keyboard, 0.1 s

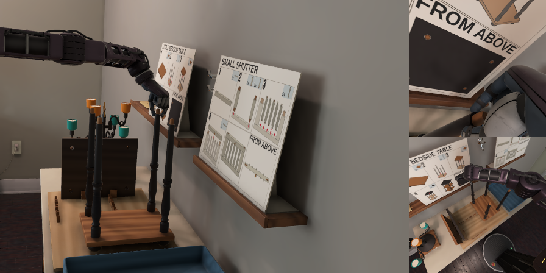R -132 291 1529, 1 100 -1, 97 -1 -25, 10, tips 10 23 104, 13 52 105, 5 38 53, -8 35 47, -18 35 43. Base. Camera 707, 2 23 97, 100 -9 0

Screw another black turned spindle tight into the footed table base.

> f1 s1 q9 z8 thumb 1 -2 0 index 0 3 0 middle 0 -1 4 ring 1 -1 2 little 0 0 2
